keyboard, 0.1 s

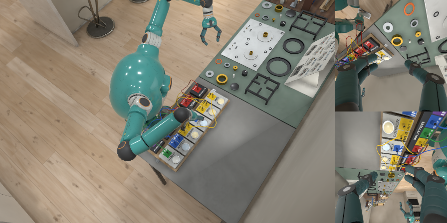R -23 1215 632, 22 87 44, -90 0 44, 60, tips 0 -39 145, 12 39 146, -12 38 147. L 115 1214 1145, 11 87 -49, 97 2 24, 60, tips 0 39 145, 12 -38 146, -12 -38 147. Base. Camera 1475, -12 87 48, 99 13 0

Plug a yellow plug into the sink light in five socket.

R> x1 B -23 14 0.0
